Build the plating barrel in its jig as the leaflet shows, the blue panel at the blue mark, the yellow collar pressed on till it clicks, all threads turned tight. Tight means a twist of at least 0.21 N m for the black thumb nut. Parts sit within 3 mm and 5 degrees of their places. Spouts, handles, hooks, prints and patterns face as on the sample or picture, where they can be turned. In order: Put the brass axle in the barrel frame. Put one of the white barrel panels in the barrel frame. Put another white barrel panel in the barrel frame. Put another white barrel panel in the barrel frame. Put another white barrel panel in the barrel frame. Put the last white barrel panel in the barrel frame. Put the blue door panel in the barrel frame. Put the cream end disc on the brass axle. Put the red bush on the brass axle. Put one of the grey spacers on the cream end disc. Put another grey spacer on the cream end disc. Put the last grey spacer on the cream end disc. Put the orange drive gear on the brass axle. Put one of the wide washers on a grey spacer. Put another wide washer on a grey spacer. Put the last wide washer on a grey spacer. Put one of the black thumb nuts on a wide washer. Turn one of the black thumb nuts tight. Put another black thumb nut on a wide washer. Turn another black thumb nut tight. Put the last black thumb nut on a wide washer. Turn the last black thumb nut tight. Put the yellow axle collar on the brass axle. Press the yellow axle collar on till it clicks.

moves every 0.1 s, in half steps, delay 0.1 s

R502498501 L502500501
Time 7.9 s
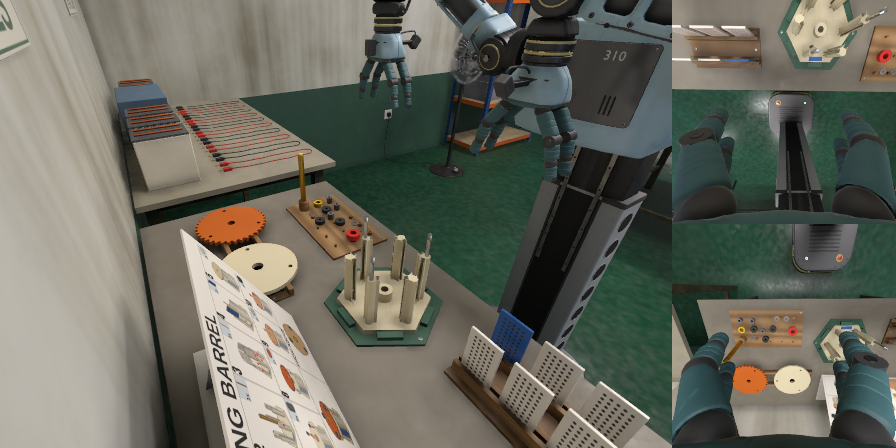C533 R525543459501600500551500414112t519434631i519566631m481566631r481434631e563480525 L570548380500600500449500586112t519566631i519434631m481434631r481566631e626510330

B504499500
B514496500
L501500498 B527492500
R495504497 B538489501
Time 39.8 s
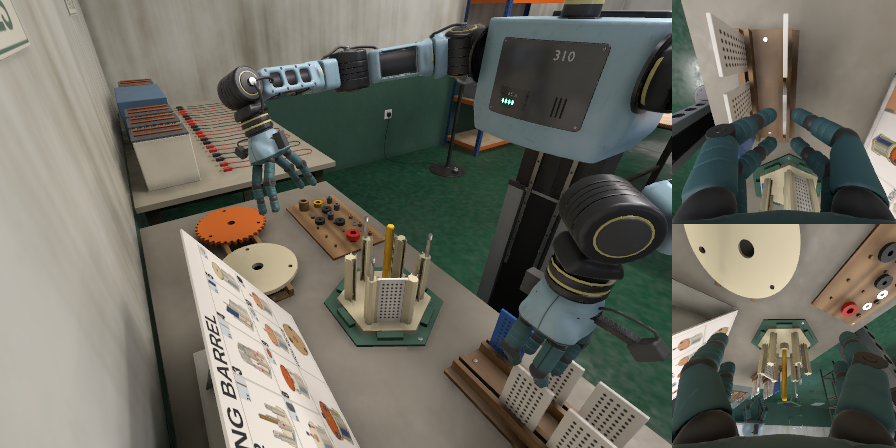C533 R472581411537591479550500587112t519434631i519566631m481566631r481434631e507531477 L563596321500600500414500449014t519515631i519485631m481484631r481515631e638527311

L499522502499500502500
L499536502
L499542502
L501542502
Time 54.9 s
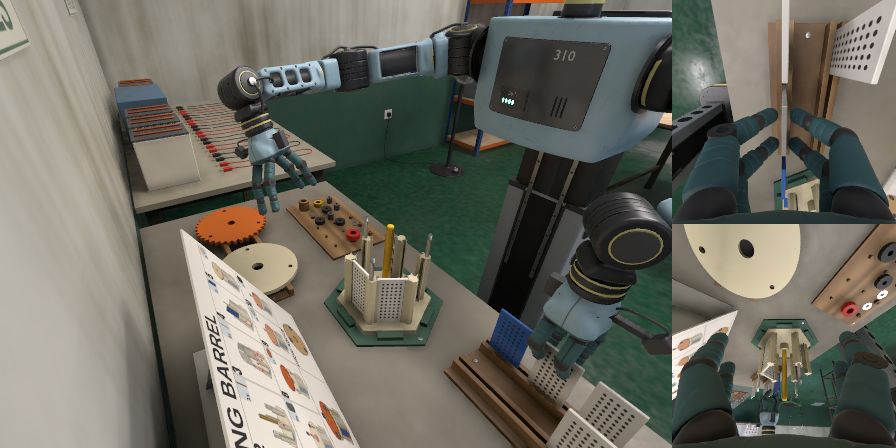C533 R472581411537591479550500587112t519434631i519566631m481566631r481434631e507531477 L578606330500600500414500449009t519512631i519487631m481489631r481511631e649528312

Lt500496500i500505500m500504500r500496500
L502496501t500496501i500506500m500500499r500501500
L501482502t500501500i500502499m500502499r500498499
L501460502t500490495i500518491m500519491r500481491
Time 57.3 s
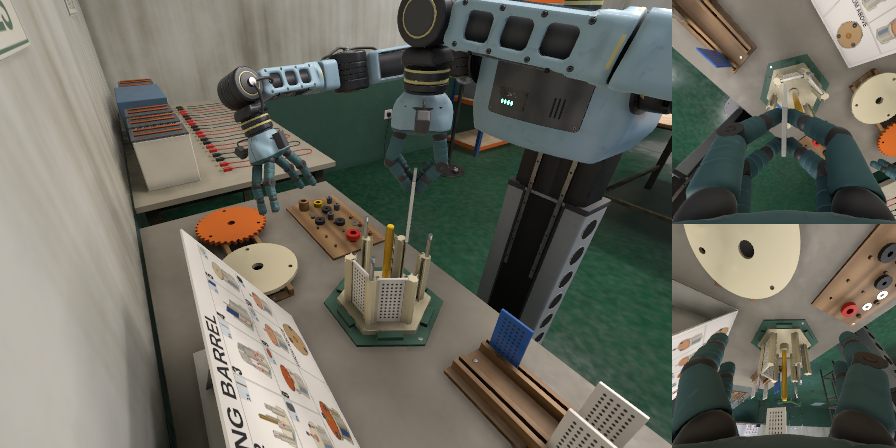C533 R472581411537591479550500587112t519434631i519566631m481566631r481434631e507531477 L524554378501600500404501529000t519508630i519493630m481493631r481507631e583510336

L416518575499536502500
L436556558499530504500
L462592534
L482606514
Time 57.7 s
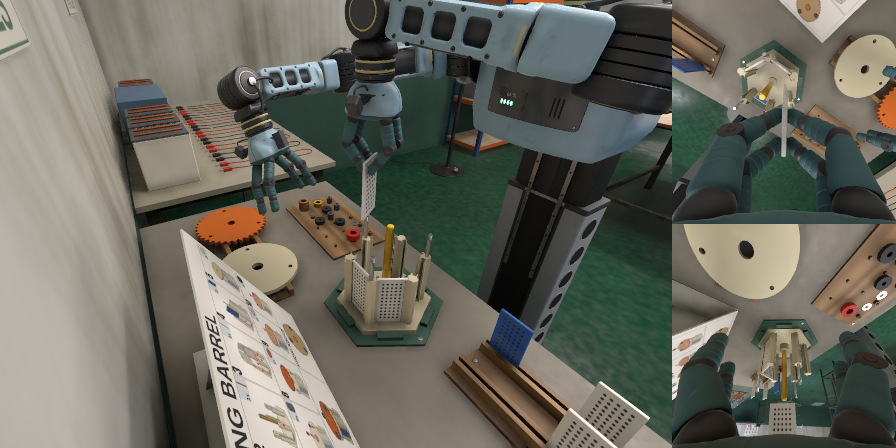C533 R472581412537591479550500587112t519434631i519566631m481566631r481434631e507531477 L510560391501600499412501548000t519508630i519493630m481493631r481507631e574512349

L496596501
L501572496
L503542497
hold
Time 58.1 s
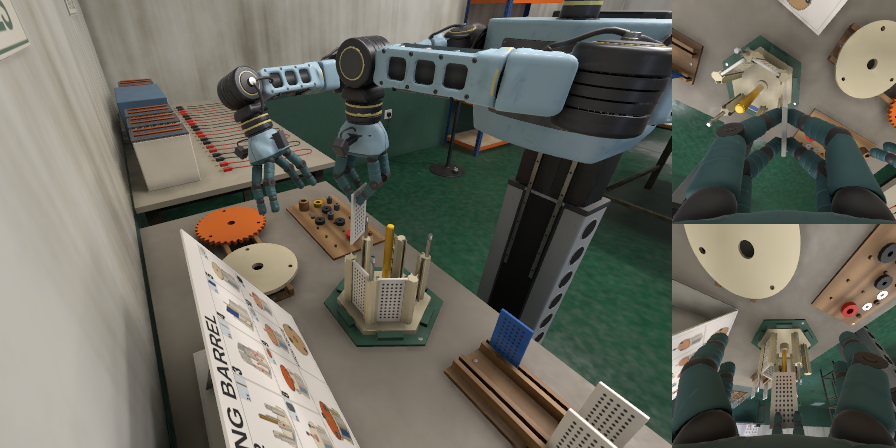C533 R472581411537591479550500587112t519434631i519566631m481566631r481434631e507531477 L509573391500600499413500549000t519508629i519493630m481493631r481507631e573519349

hold
L504500499
hold
hold
hold
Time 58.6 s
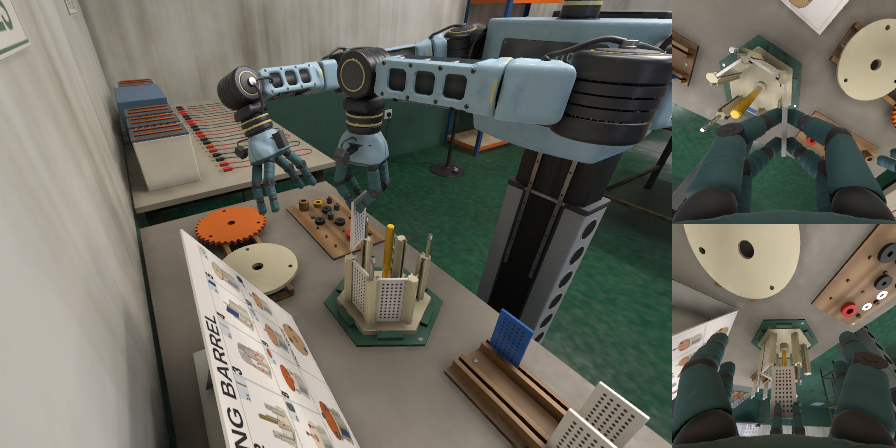C533 R472581411537591479550500587112t519434631i519566631m481566631r481434631e507532477 L509574391500600499413500549000t519508630i519493630m481493631r481507631e573519349

hold
hold
L505498497
hold
hold
L504498499
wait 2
L506506500501500498500
L508512500503500497500
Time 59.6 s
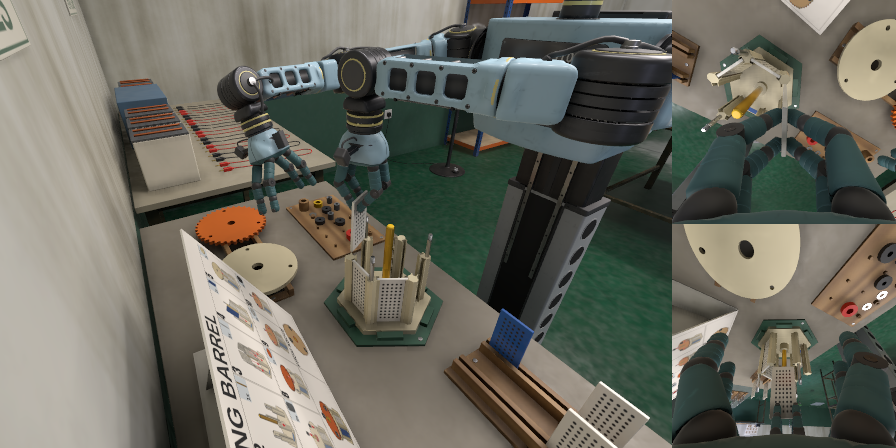C533 R472581411537591479550500587112t519434631i519566631m481566631r481434631e507531477 L509574391500600499413500549000t519508629i519493630m481493631r481507631e574519349

L508518500
L504518499t500475484r500460466
L504514499
hold
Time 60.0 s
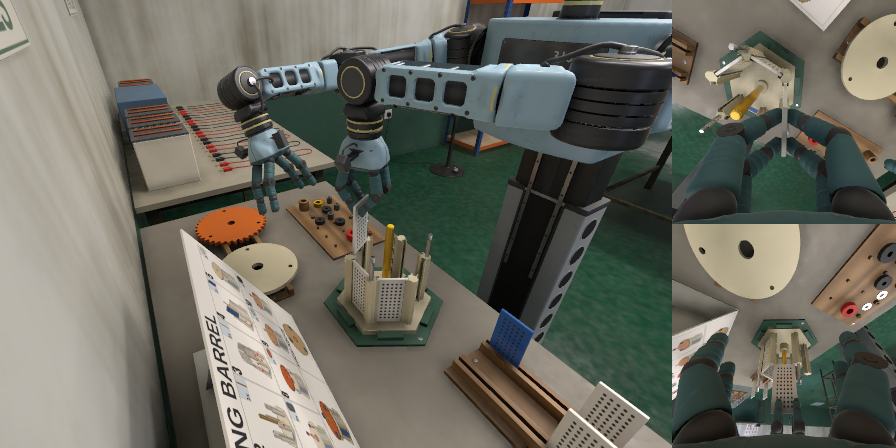C533 R472581411537591479550500587112t519434631i519566631m481566631r481434631e507531477 L510577391501600501413501549000t519508630i519494630m481493631r481507631e574521349

hold
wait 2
Lt500476486m500508494r500492494
Lm500493499r500507499
Lm500493499r500507499
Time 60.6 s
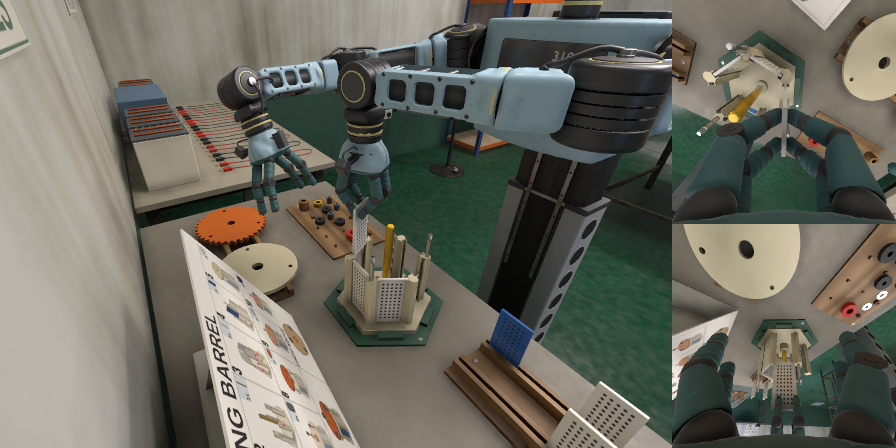C533 R472581411537591479550500587112t519434631i519566631m481566631r481434631e507532477 L510578391501600501413501549000t519508630i519494630m481491630r481509630e574521348

Lm500493498r500507498
Lm500491500r500509500
Lm500490501r500510501
hold
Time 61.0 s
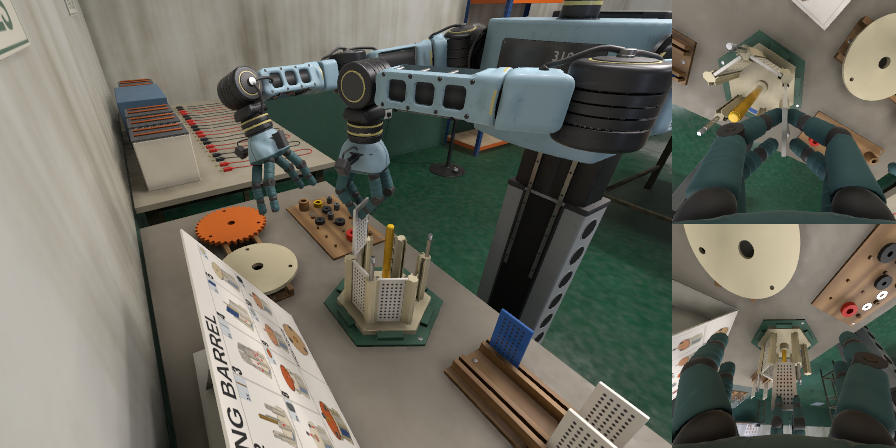C533 R472581411537591479550500587112t519434631i519566631m481566631r481434631e507531477 L510578391501600501413501549000t519508630i519494630m481482629r481518629e574521348

hold
hold
L502512499
L502530499
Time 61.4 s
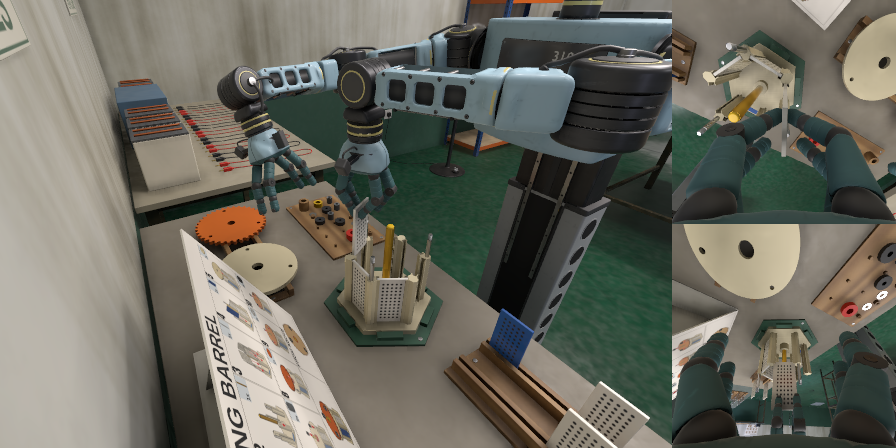C533 R472581411537591479550500587112t519434631i519566631m481566631r481434631e507531477 L510578391501600501413501549000t519508630i519494630m481477630r481523630e574521348

L502554499
L502570499
L502580499
L504584501
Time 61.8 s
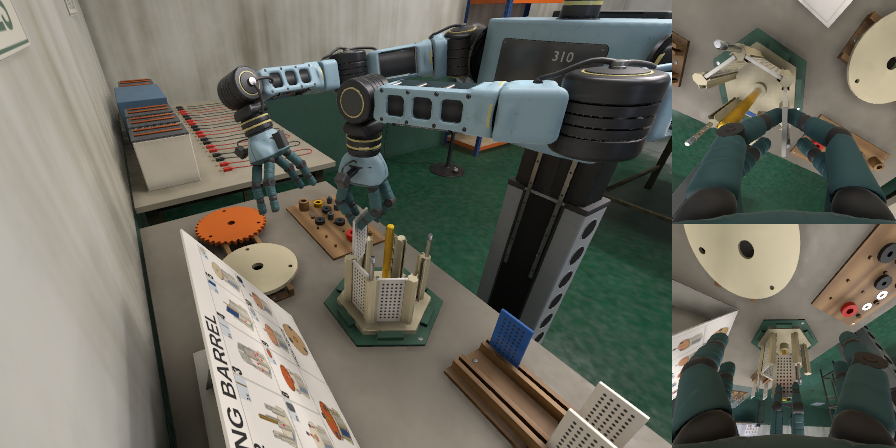C533 R472581411537591479550500587112t519434631i519566631m481566631r481434631e507531477 L510587391502600501413501549000t519508630i519494630m481477630r481523630e573526349

L504578501
L504568499
L504552499
L504538499
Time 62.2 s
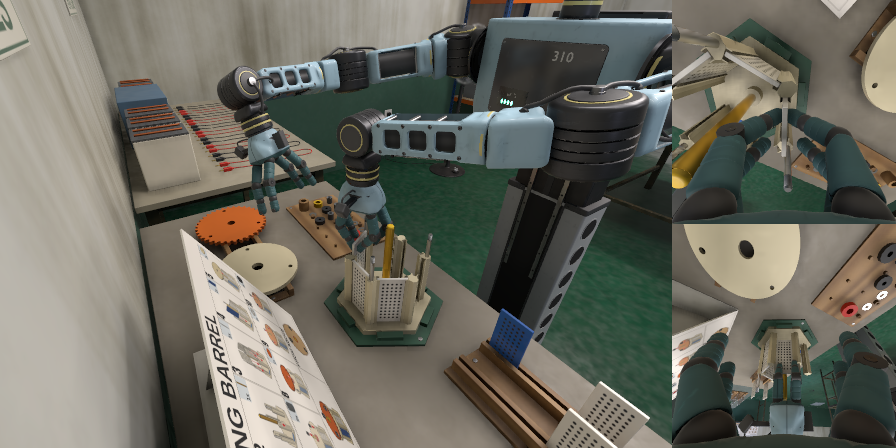C533 R472581411537591479550500587112t519434631i519566631m481566631r481434631e507531477 L510600391502600501413501549000t519508630i519494630m481477630r481523630e573532351

L504522499
hold
hold
hold
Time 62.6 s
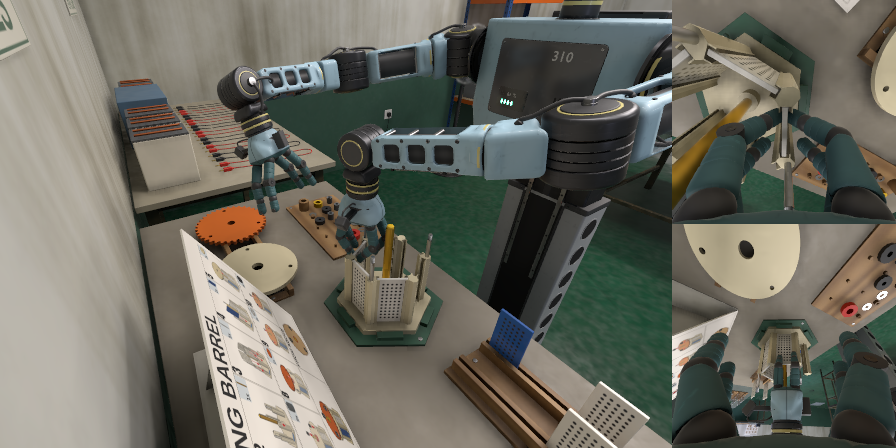C533 R472581411537591479550500587112t519434631i519566631m481566631r481434631e507531477 L510604391501600501413501549000t519508630i519494630m481477630r481523630e573533351

Lt500490495i500523485m500507501r500492501
Lt500512500i500493499
Lt500514499
Lt500513498i500493499
